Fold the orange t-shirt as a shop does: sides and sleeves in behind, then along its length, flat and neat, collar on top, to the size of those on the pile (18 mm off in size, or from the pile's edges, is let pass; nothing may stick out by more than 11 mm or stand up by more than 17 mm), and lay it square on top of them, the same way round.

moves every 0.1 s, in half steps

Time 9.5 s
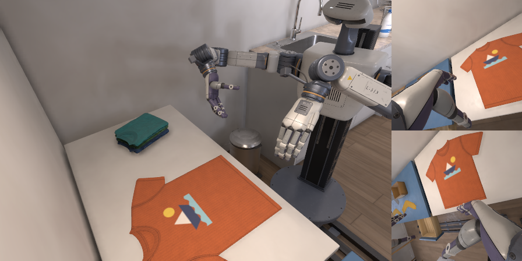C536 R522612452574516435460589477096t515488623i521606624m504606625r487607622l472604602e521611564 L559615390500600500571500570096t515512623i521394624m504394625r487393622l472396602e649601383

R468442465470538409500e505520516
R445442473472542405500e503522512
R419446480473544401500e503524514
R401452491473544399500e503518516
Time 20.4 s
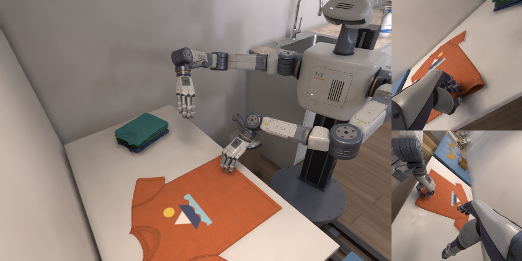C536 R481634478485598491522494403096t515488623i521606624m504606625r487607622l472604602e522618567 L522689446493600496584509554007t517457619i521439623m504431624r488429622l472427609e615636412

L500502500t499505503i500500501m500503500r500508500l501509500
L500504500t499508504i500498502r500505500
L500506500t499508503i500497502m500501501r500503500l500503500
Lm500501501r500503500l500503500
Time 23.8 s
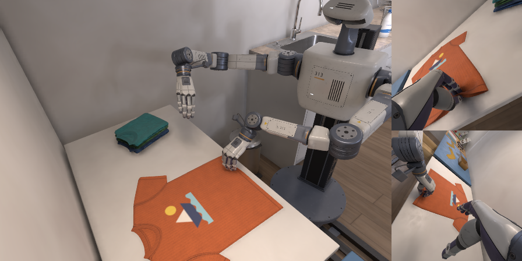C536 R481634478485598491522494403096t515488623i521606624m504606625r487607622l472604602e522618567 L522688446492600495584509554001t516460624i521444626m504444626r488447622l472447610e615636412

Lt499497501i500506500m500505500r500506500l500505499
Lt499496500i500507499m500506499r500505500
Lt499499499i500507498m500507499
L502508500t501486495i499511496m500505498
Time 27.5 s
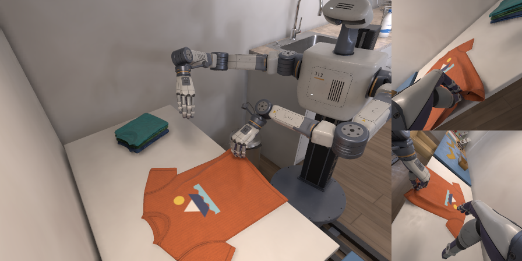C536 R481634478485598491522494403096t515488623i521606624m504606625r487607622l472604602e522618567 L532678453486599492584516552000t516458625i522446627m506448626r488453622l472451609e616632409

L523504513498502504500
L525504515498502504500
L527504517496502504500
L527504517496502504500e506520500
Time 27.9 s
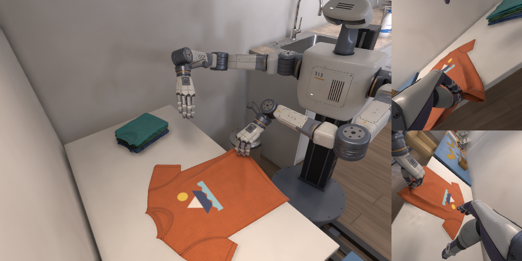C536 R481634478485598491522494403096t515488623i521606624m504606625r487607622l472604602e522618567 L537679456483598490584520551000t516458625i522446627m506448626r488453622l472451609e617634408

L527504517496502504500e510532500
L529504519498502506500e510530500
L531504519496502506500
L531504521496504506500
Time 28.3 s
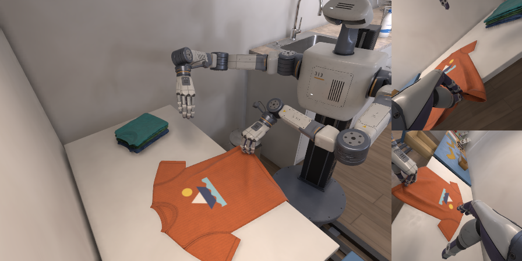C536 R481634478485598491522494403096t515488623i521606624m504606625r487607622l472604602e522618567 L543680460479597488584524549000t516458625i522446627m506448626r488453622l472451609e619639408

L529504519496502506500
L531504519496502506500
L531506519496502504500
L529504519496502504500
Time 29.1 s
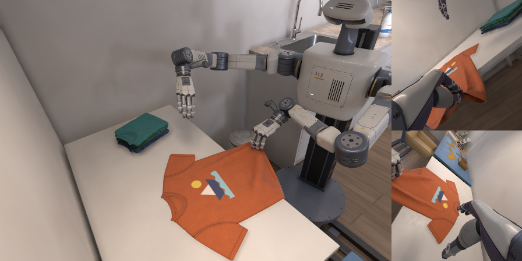C536 R481634478485598491522494403096t515488623i521606624m504606625r487607622l472604602e522618567 L554681467471594485583533545000t516458625i522446627m506448626r488453622l472451609e620642408

L523504515496502504500
L521504513496502504500e502522510
L519502511e506528508
L516502509500500502500e508526506
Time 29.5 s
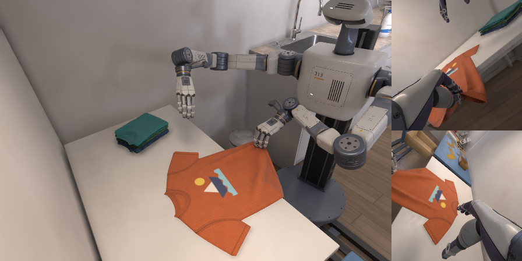C536 R481634478485598491522494403096t515488623i521606624m504606625r487607622l472604602e522618567 L558682470468593483583536543000t516458625i522446627m506448626r488453622l472451609e620646409

L510502506500500502500e504514504
L502500502e502506502
hold
hold
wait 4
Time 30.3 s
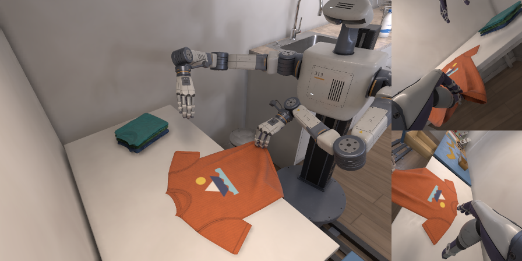C536 R481634478485598491522494403096t515488623i521606624m504606625r487607622l472604602e522618567 L559682470467593483582537543000t516458625i522446627m506448626r488453622l472451609e621647410

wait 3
R496504490t500504501i500498501m500499500r500498500l500498501
R493510478500498502500t500513503i500493502m500496500r500495500l500497502
R489516468500496504500t500503501i500498501m500499500
R486518465498496504500t500515503i500491502m500493500r500495500l500497502
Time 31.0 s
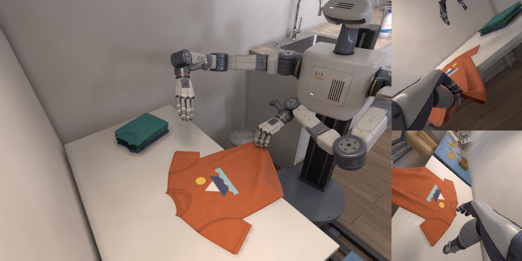C536 R480636475484598490524494403091t515496625i521601626m504604625r488602622l472602604e521619564 L559682470467593483582537543000t516458625i522446627m506448626r488453622l472451609e621647410

R486520459498496504500t500499499i500498500m500495500
R484522455498498504500t500508501i500496501m500498500r500496500l500497502
R482524451498496504500t500496498i500500499m500497500
R480528449498496506500t500504500i500497500m500497500r500495500l500496502
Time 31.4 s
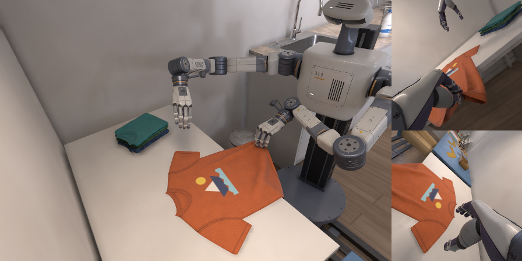C536 R476640466482598489526494404082t515501626i521597626m504600625r488598622l472598606e519620556 L559682471467593483582537543000t516458625i522446627m506448626r488453622l472451609e621647410

R480530447498496506500t500517501i500491501m500492500l500498501
R480534447498496506500t500501499i500498499m500495500r500495500l500497501
R479538445498494506500t500497499m500496500
R479542445498494506500t500493498i500501499m500496500r500496500l500497501
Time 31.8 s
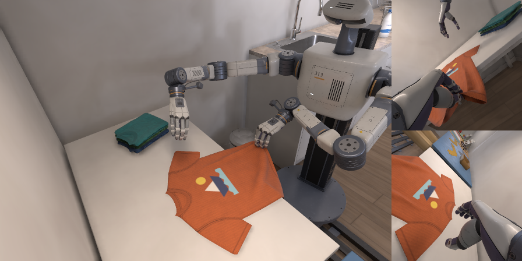C536 R472647454479597487530494405072t515505625i521592626m504593625r488593622l472594607e518623545 L559682471467593483582537543000t516458625i522446627m506448626r488453622l472451609e621647410

R481542445498494506500m500499500l500498501
R482544447498494508500t500510500i500494501m500497500r500495500l500496502
R482548451498496508500t500504500i500496500m500496500
R482552455498496506500t500505500m500495500r500495500l500495501e504510452
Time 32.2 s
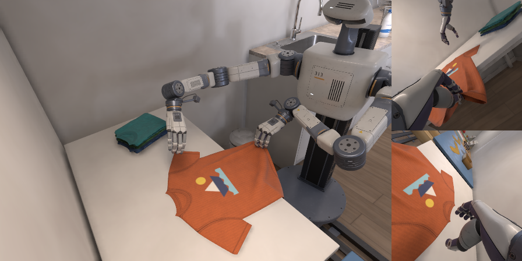C536 R468656443475596485534494406065t515509625i521589626m504589625r488588622l472590609e519626534 L559682470467593483582537543000t516458625i522446627m506448626r488453622l472451609e621647410

R482554457498496506500i500498499m500495500
R484552461498496506500t500503500i500497500m500495500r500496500l500496500
R488556466498494506500i500496500m500496500
R489556472498494506500t500504500i500495500m500495500r500495500l500496500
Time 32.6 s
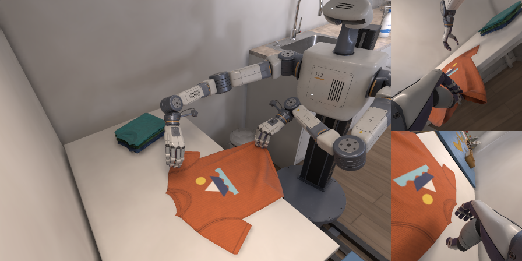C536 R465668435472594483537495407058t515511625i521585626m504583625r488583622l473585609e520629524 L559682470467593483582537543000t516458625i522446627m506448626r488453622l472451609e621648410

R491554478498496506500i500495500
R493552482498496504500t500504500i500495500m500495500r500495500l500496500
R495546486498496504500t500504500i500495500l500497500
R498544490498498504500t500507499r500496500l500495500
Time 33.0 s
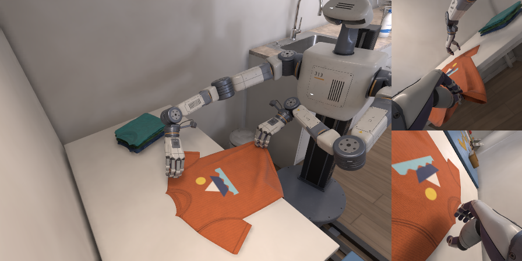C536 R463678431469593481541495409048t515515625i521579625m504578625r488578622l473580609e523633517 L559682470467593483582537543000t516458625i522446627m506448626r488453622l472451609e621648410

R498536496500498504500t501521496i500489498m500494498r500497500
R498530498t500503500i500497500m500498500
R500518498500498502500t501515497i500490499m500494499
Rt499491502i500503501m500501501
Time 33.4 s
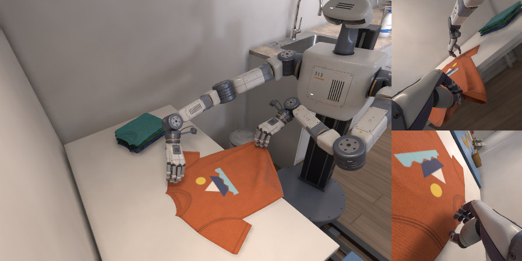C536 R463685430468593481542496409031t516527623i521572625m504574625r488575622l473577609e524636515 L559682470467593483582537543000t516458625i522446627m506448626r488453622l472451609e621648410

hold
hold
hold
R500500500
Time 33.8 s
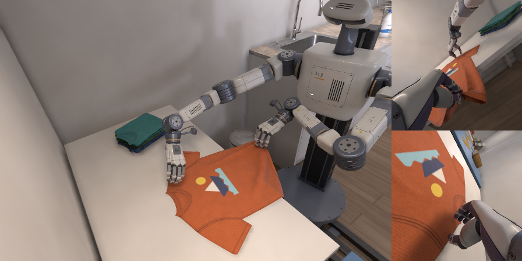C536 R463685430468593481542496409040t515520625i521575625m504575625r488575622l473577609e524636516 L559682470467593483582537543000t516458625i522446627m506448626r488453622l472451609e621648410

R500504500
R500506500
R500508500
R500506500
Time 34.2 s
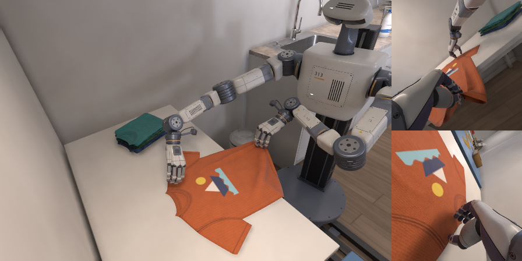C536 R463686430468593481542496409040t515519625i521575625m504575625r488575622l473577609e524636515 L559682470467593483582537543000t516458625i522446627m506448626r488453622l472451609e621648410

R500508500
R500508500
R500508500
R500506500
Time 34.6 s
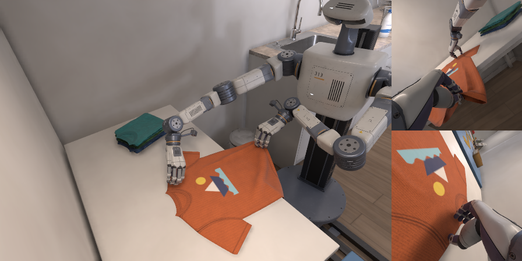C536 R463687430468593481542496409040t515519625i521575625m504575625r488575622l473577609e524637515 L559682470467593483582537543000t516458625i522446627m506448626r488453622l472451609e621648410

R500506500
R500506500
R502508500
R502508500
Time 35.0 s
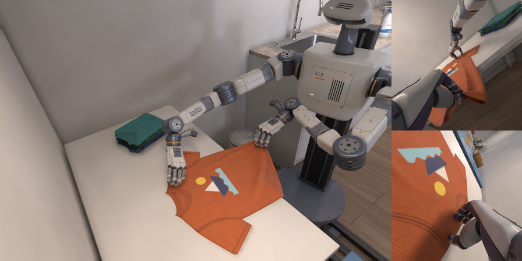C536 R463688430467593480542496409040t514519625i521575625m504575625r488575622l473577609e524637515 L559682471467593483582537543000t516458625i522446627m506448626r488453622l472451609e621648410

R500500500t501500500
hold
hold
hold
hold
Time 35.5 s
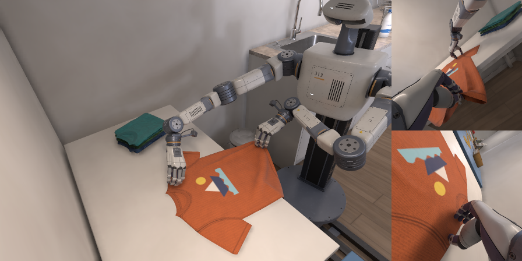C536 R463688430468593481542496409040t515519624i521575625m504575625r488575622l473577609e524637515 L559682470467593483582537543000t516458625i522446627m506448626r488453622l472451609e621648410

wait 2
R500502500t501501500
R498504500
R498506498
Ri500499500
hold
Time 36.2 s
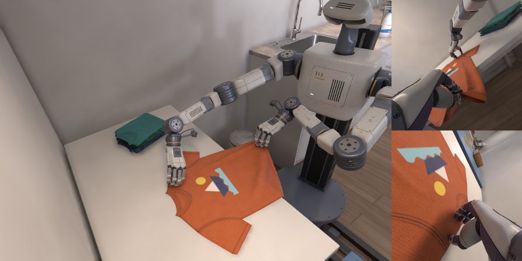C536 R463688430467593481542496409040t515519624i521574625m504575625r488575622l473577609e525637514 L559682471467593483582537543000t516458625i522446627m506448626r488453622l472451609e621648410

R498508500t502501500
hold
Rt501502500i500498500m500498500r500498500l500498500
Rt501509499i500496500r500494500l500494500
Rt502518496i500491498m500495499r500494500
R498508500t502524494i500487497m500494498r500495500l500495500
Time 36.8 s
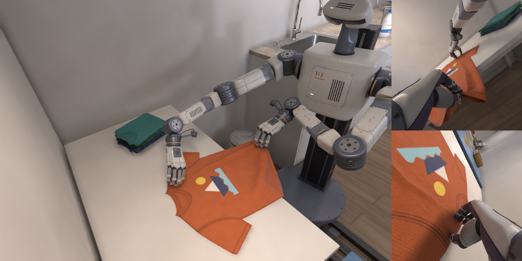C536 R463688430468593480542496409030t515527623i521571625m504572625r488570622l473572609e525637514 L559682471467593483582537543000t516458625i522446627m506448626r488453622l472451609e621648410

Rt502516496m500494499r500496500l500496500
Rt500506499r500496500l500496500
R498508502t500497502i500499501r500495500l500496500
Rt499493503r500496500l500496500
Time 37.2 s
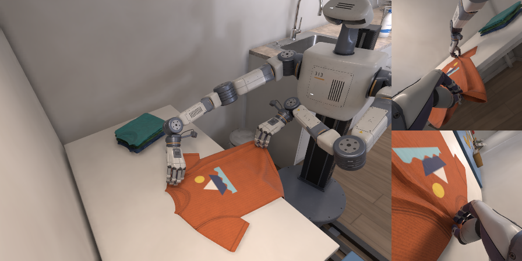C536 R463689429468593480542495409008t516541620i521561623m504566624r488565622l473567609e525637513 L559682471467593483582537543000t516458625i522446627m506448626r488453622l472451609e621648410

R496508502t499493503i500502502m500499501r500497500
Rt499494502r500497500l500497500
hold
Rt500496501r499500500l500499500
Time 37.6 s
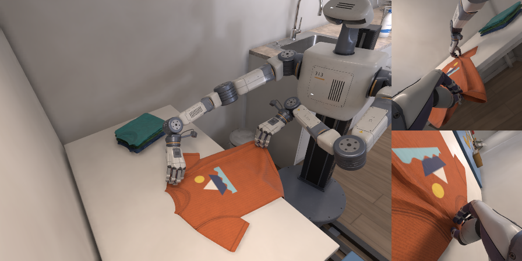C536 R463688430468593480542495409014t515534623i520561624m504565625r488561622l473563609e525637513 L559682471467593483582537543000t516458625i522446627m506448626r488453622l472451609e621648410

Rt500494501i501505501m500501500r500504500l500504500
Rt500492501i501506501m500503500r500507500l500507500
Rt500492501i501507501r500506500
Rt500493501i500507501
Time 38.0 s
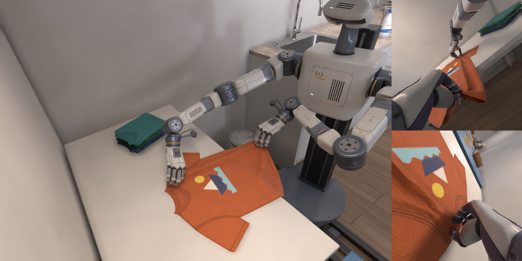C536 R462688430468592480542495409022t514529623i521564624m504568625r487568622l473570609e525637513 L559682471467593483582537543000t516458625i522446627m506448626r488453622l472451609e621648410

Rt501497501i500504501m500498500r500499500l500499500
Rt501505500i500501501m500499500r500495500l500495500
Rt502514497i500495499m500497499
Rt503523493i500490498m500495498
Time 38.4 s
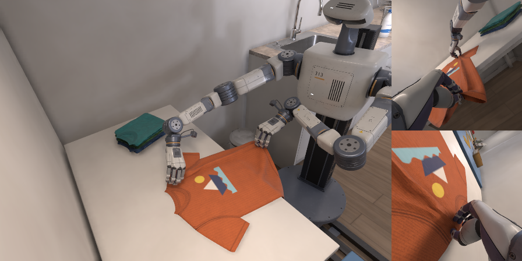C536 R462688429468592480542495409014t515536622i521564624m504566624r487564622l473565610e525637513 L559682471467593483582537543000t516458625i522446627m506448626r488453622l472451609e621648410

Rt503521492i500489497m500494498r500498500l500498500
Rt502517493i500489497m500494499r500498500l500498500
Ri500490497m500495499r500497500l500497500
Rt502516493i500487496m500495499
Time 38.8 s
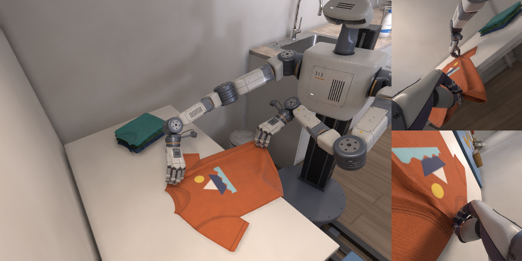C536 R462688429468592480542495409000t516546619i521560624m504561623r487561622l473563609e525637513 L559682471467593483582537543000t516458625i522446627m506448626r488453622l472451609e621648410

Rt502518491i499485495m500494498r500497500l500497500
R498512502t503523487i499482493m500492497r500497500
Rt504524486i499481493m500492497r500497500l500497500
R498510502i500480492
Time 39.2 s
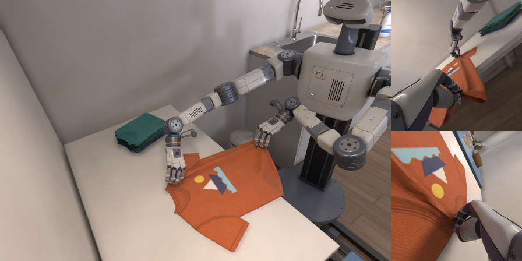C536 R462688429468592480542495409000t516547620i521560624m504557623r487557622l473560610e525637513 L559682471467593483582537543000t516458625i522446627m506448626r488453622l472451609e621648410

Rt504525485m501493497r500498500l500498500
R498512502i498479491m501494498r500498500l500498500
Rt504520488i496479492r500498500
Rm500496499l500498500
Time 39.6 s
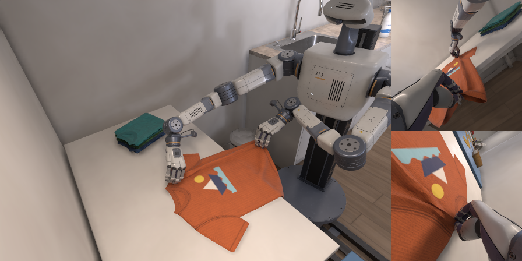C536 R463688430468592480542495409000t514553617i520560625m504554622r487555622l473557610e525637513 L559682471467593483582537543000t516458625i522446627m506448626r488453622l472451609e621648410

Rt506520488i500478491r500499500
Ri500477491m500495499r500499500
Ri499476490l500499500
Rt505520487r500499500
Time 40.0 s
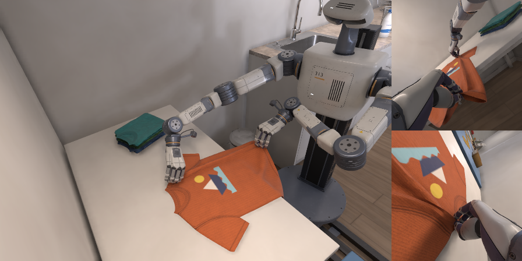C536 R462688429468592479542495409000t515554617i525558625m504552622r487554622l473556610e525637512 L559682470467593483582537543000t516458625i522446627m506448626r488453622l472451609e621648410

R500516504502500500500t504521487m501495498r500498500l500498500
Ri494480491
Rt504512493r500498500
Rt504509495i497492497m500495498l500499500
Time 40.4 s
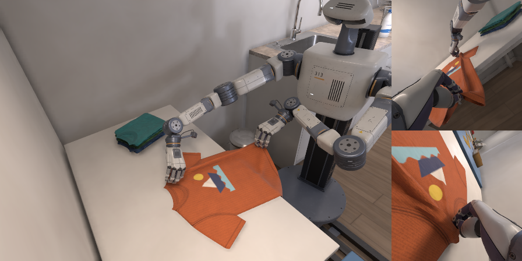C536 R463689429468592480542495409000t515564612i522546620m504552622r487552622l473554610e525637513 L559682471467593483582537543000t516458625i522446627m506448626r488453622l472451609e621648410

hold
Rt501478512i500509505m500502503r500497500l500497500
Rt502480512i501505504m501499502r500495500l500495500
Rt503481511m501497502
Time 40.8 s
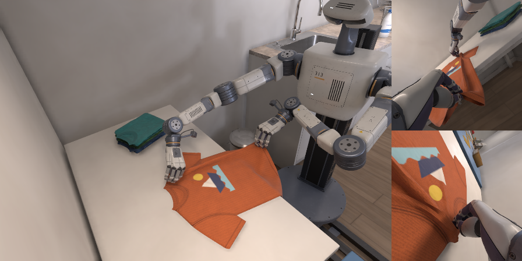C536 R462688430467592480542495409000t513562616i521549624m503552625r487548622l472551610e525637513 L559681471467593483582537543000t516458625i522446627m506448626r488453622l472451609e621648410

Rt502484509i500501502m501495500
Rt502485508i500500501m501495500
Ri500499501
Rt502487507i500498500
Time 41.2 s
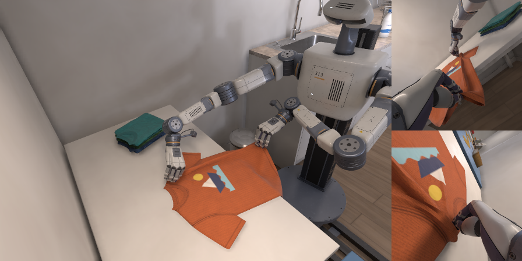C536 R462688430467592480542495409000t513559619i522549625m503549627r487547622l473549610e525637513 L559682471467593483582537543000t516458625i522446627m506448626r488453622l472451609e621648410

Rt503498500i498494497m502492496
Rt505513491i497485493m502489494
R498504498500500500500t506523485i496479490m502487492
R496506500t505513493i498486494m501493495r500503500l499503500
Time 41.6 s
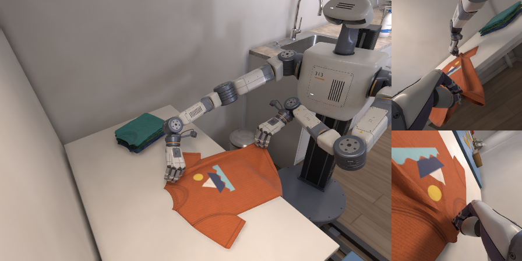C536 R462688429467592480542495409000t514561618i522548625m503548626r487547622l473549610e525637513 L559682470467593483582537543000t516458625i522446627m506448626r488453622l472451609e621648410

R500510502t503491503i499500499m501504498r500511501l499508500
R502512502t502473506i500511501m500510500r500514500l499516501
R500512502502500500500t503474507i501514501m501510500l500511500
R498510502t502471508i500517501r500507499
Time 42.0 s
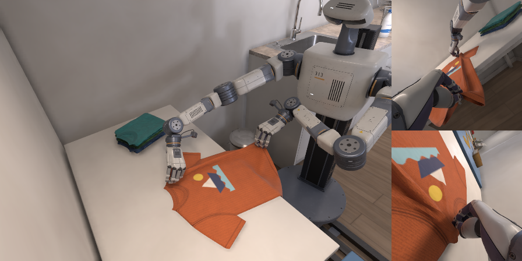C536 R463689429467592480542495409000t514559615i521548622m503551623r487560622l472563610e525638513 L559682470467593483582537543000t516458625i522446627m506448626r488453622l472451609e621648410

Ri500520503m500511502r500503500l501503499
Ri500523504
Ri500526505
Ri500528506
Ri499529506
